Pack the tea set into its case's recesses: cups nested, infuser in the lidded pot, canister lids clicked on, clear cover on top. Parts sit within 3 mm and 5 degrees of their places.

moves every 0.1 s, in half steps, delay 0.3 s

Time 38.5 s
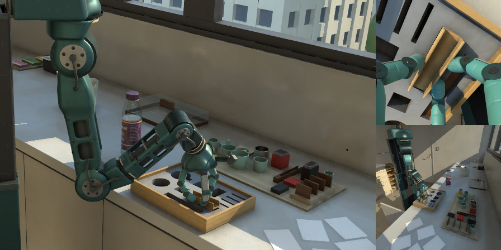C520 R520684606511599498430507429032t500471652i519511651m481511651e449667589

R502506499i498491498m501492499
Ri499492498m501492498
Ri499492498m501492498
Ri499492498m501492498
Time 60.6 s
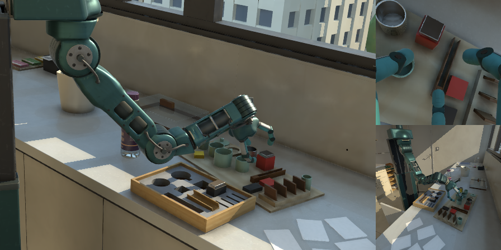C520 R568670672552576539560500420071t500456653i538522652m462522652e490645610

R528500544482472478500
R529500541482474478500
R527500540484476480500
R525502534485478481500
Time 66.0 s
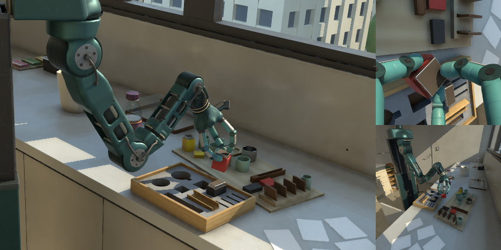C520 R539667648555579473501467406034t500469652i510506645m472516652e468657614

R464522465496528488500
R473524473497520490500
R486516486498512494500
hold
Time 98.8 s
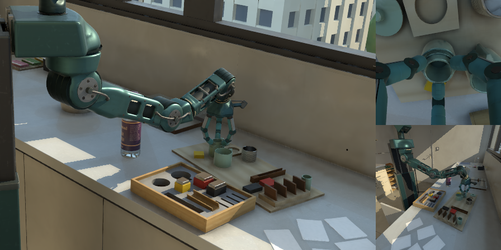C520 R538680707500600501491501400035t500474652i522513652m478513652e492638643

R505468496500502500500t500498500i502501500m498501500
R517452486502508499500t500494500i505503500m495503500
R545458463503518495500t500492500i507504500m493504500
R570478440506528492500
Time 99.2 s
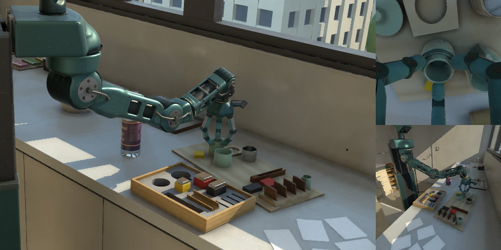C520 R538678707500600500491500400040t500472652i524514652m476514652e492637643

R584492429508532491500
R587498426509534492500
R587500426511534491500
R588502428511534491500
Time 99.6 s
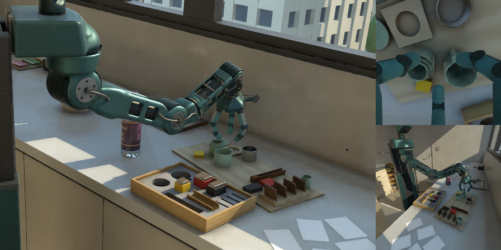C520 R551672697506600504474506404055t500464652i531518652m470518652e496639637

R587502429511532491500
R585500428511532491500
R587500426512532493500
R587500426512532493500
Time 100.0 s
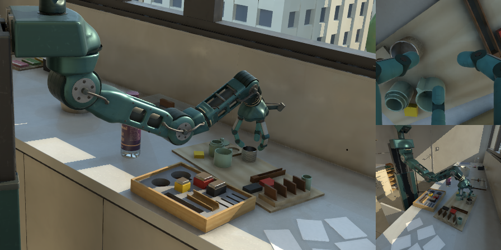C520 R570672682513599510452515414056t500464652i531518652m469518652e502641628

R587500429512532493500
R586502428512530493500
R581502431513528494500
R572500439513524494500
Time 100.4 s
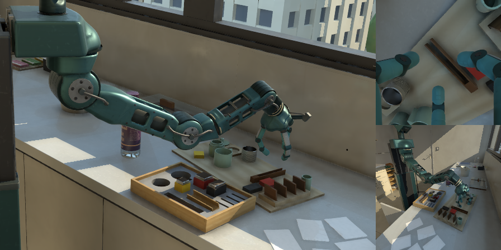C520 R586672668520597514436524427056t500464652i531518652m469518652e506641621

R557500453509518495500
R540500467505512496500
R519498485503506497500
R505500496
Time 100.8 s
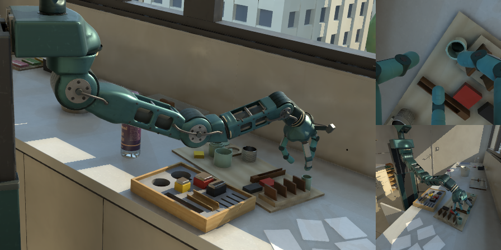C520 R602672655526595519425532443056t500464652i531518652m469518652e512635614

hold
hold
R500518500t500503500i498499500m502499500
R501536502t500502500
R501542502t500506498i493496498m507496498
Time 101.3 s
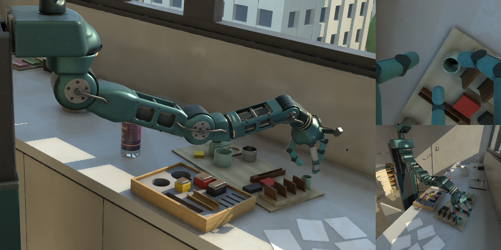C520 R606672652528594520423534446056t500464652i531518652m469518652e514632611

R500534503t500502500i498499500m502499500
R498526501t500503499i496498499m504498499
R499518498t500499501i501501501m498501501
R499510498t500502500i497498500m503498500
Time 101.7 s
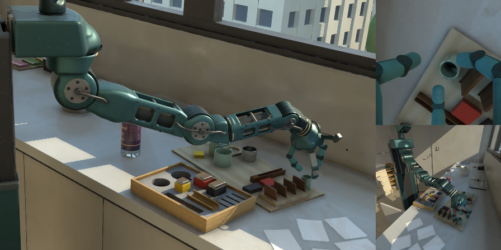C520 R606679652528594519423534446048t500468651i528516651m473516651e514633611

R500504500t500499501i501501501m498501501
hold
hold
Rt500502500i498499500m502499500
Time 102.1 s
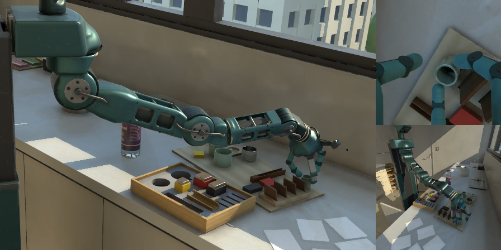C520 R606682652528594519423534446045t500469652i526515652m474515652e513633611

Rt500505500i496498500m504498500
hold
Rt500505500i496498500m503498500
Rt500505500i496498500m504498500
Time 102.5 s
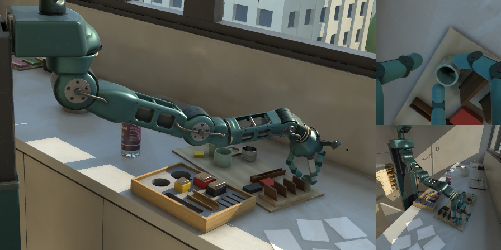C520 R606682652528594519423534446044t500470652i526515652m474515652e513633611

Ri496498500
Rt500501500i499500500m501500500
Rt500502499i495497498m505497498
Rt500506498i491495496m509495496
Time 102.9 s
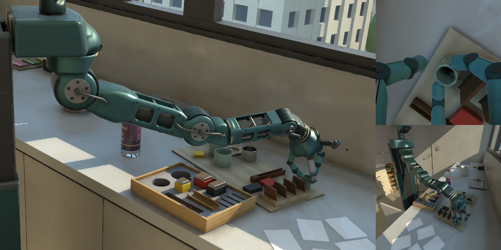C520 R606682652528594519423534446035t500476652i523513653m477513653e513633611

Rt500509496i487492494m513492494
hold
hold
hold
hold
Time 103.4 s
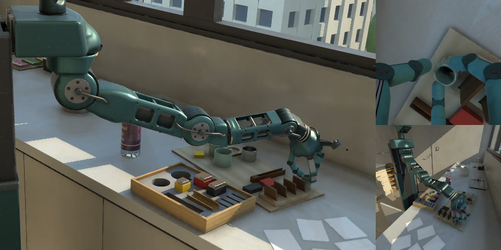C520 R606682652528594519423534446028t500484649i521512652m478513652e513633611

R495474504
R485450513500496500500
R459448536498488501500
R432464558498482501500
R416478571498478501500
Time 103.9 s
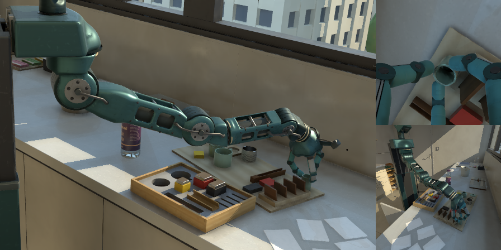C520 R606679653528594520423534446027t500485648i521512652m478513652e513635612

R413484574500476503500
R414486575500474503500
R414486575500474503500
R413486574500474503500
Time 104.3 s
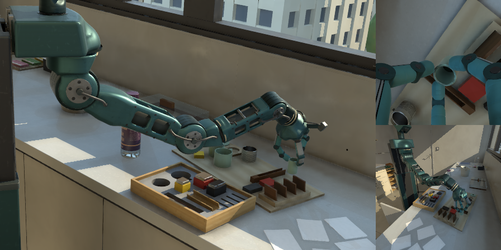C520 R591672665525594522431533436027t500485648i521512652m478513652e506644617

R413484574500472503500
R414486575500472500500
R416486574500472500500
R413488574501472502500
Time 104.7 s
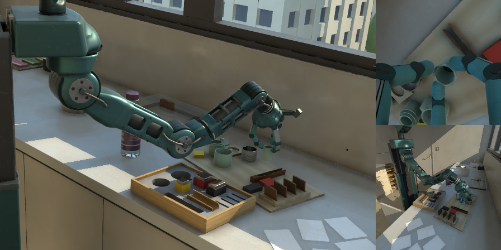C520 R573669680519595526444532424027t500485648i521512652m478513652e499649624

R414490572503474500500
R418496570502474499500
R427500565502476499500
R442504550503480500500
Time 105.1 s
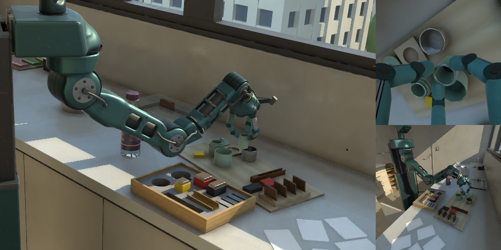C520 R557666694514595529458532415027t500485648i521512652m478513652e495650629

R459508536501486502500
R478506518
hold
hold
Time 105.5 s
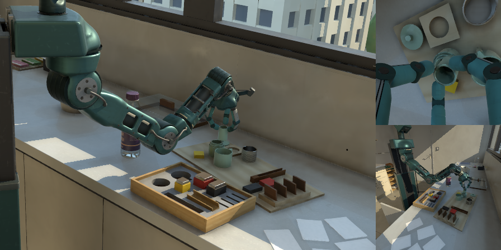C520 R540667708509594533475534409027t500485648i521512652m478513652e488651635

hold
hold
hold
R500504500
R500508497
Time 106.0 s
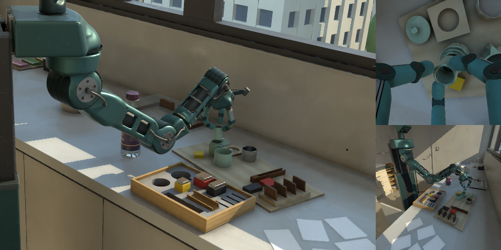C520 R538667710508594533476534409027t500485648i521512652m478513652e488651636

R499512496
R500512497
R500512500
R500510500
R500510500
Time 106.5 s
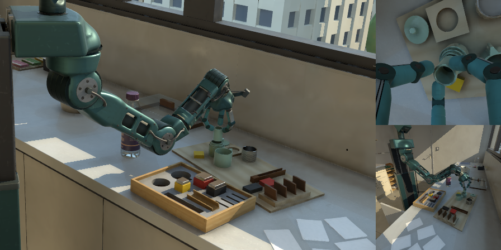C520 R538669710508594533476534409027t500485648i521512652m478513652e487653635

R500512500
R500512500
R500512500
R500512500
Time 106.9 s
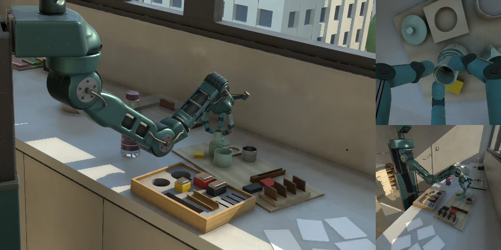C520 R539671710508594533476534409027t500485648i521512652m478513652e487654634

R499512498
R499510498
R500510500
R500510500
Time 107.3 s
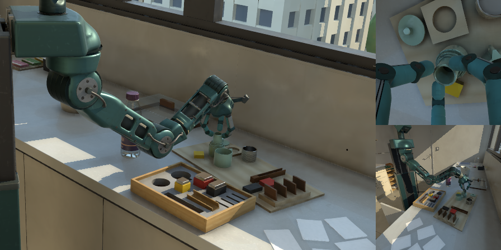C520 R539674710508594532476534409027t500485648i521512652m478513652e486655634

R500512500
R500512500
R500512500
hold
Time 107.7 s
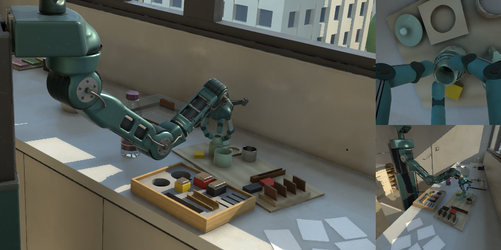C520 R538676710508594533476534409027t500485648i521512652m478513652e486655634

R500504500
hold
hold
R500502500t500498500i490494495m510494495
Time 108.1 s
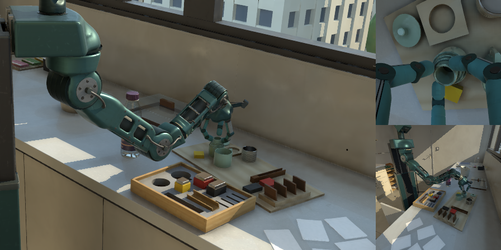C520 R538678710509594533476534409027t500485648i521512652m478513652e486656633

R500500500t500492502i496498498m504498498
Rt500486504i504502500m497502500
R500498500t500485504i506504501m494503501
Ri507504501m494503501
Rm494503501
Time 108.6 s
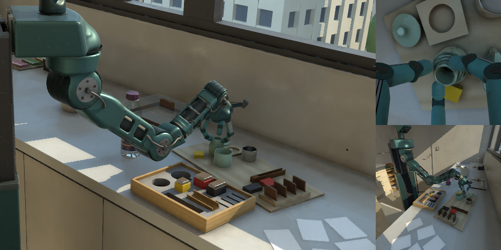C520 R538678710508594533476534409033t500478650i522513651m477513651e486656633

Ri502501500m498501500
hold
Rt500497500i502501500m498501500
Rt500491500i507504500m493504500
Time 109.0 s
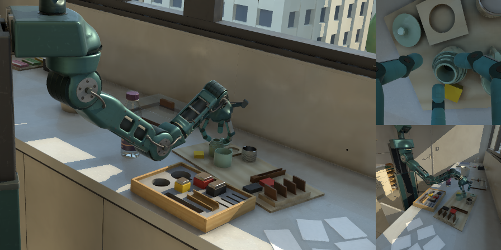C520 R538677710508594533476534409048t500468653i528516652m472516652e486656633

R500498500t500486500i512507500m488507500
R500496500t500487500i511506500m489506500
R503492500t500492500
R509472498498502501500
R520454496498508501500i502501500
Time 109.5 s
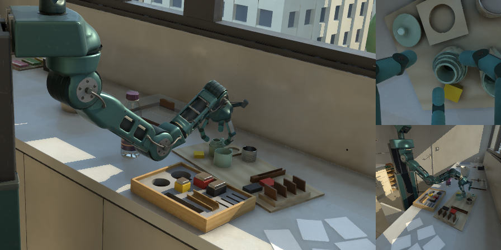C520 R538677710508594533476534409071t500456653i537522652m462522652e486656633

R555464491494520502500
R587490486489532506500
R604504485489536506500
R600510486490534503500
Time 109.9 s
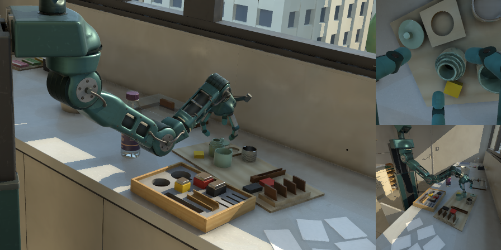C520 R544671709510595530469532410078t500452653i541524652m459523652e489650635

R581510488491528502500
R556506490494522499500
R531504493
hold
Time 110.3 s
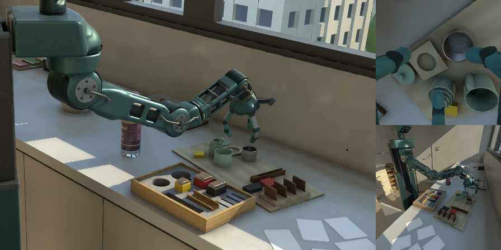C520 R562672706511597521449524417078t500452653i541524652m459523652e496638638

hold
hold
R500518503t500501500i499500500m501500500
R501536502t500505499i494497499m505497499
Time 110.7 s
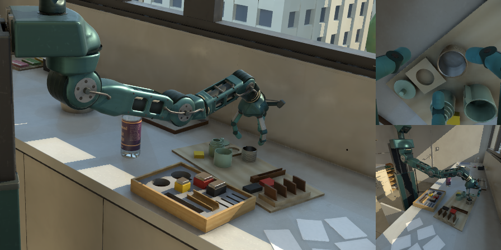C520 R568673705513597519444523421078t500452653i541524652m459523652e500631639

R501542502t500502500i498499500m502499500
R500534500t500503500i497498500m503498500
R500526500t500507499i492495499m508495499
R500518500t500502500i498499500m502499500
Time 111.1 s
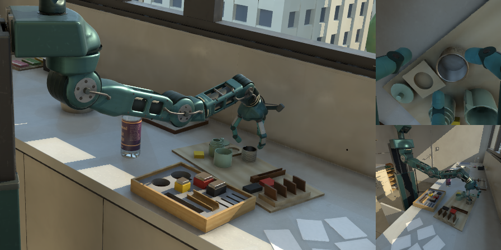C520 R568678705513597518444523420073t500455652i539522652m461522652e500631639

R500508500t500499500i501501500m499501500
R500502500t500497501i504502501m496502501
hold
hold
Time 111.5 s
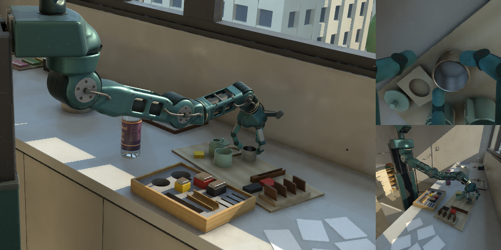C520 R568683705513597519444523420065t500458652i535520652m465520652e499632638

Rt500503500i498499500m502499500
Rt500505500i496497500m504498500
Rt500505500
Rt500506500i496497500m504498500
Rt500505500i496497500m504498500
Ri496498500m504498500
